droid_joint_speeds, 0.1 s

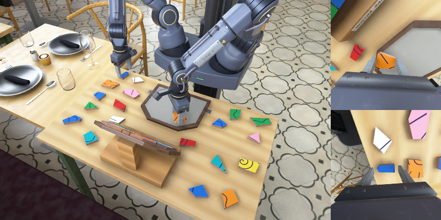R joints 36 20 13 134 -54 29 -61, 293 -310 37, 0 0 -100, 100 -7 0, 70. L joints -9 45 11 102 -39 47 6, 453 82 61, 0 0 -100, -66 -75 0, 55. Torso joints 489. Base. Camera 1048 374 789, -60 -35 -72, -50 87 -1

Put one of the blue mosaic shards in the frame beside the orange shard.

[0.00, 0.00, 0.00, 0.00, 0.00, 0.00, 0.00, 0.36, -0.22, 0.35, 0.30, -0.24, -0.21, 0.14, -0.75, 0.59, 0.000, 0.000, 0.000, 0.00]
